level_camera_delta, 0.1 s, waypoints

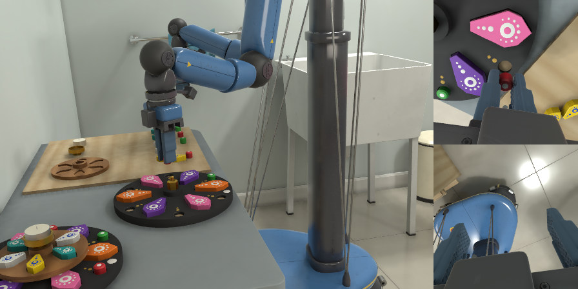R -152 328 1831, 0 100 0, 14 0 99, 94. L -135 341 1030, 0 100 1, -58 0 81, 17. Base. Camera 1207, -2 30 95, 100 6 0

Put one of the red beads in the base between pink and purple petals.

R500500500500499500500 L500511500499499500493 B500501500
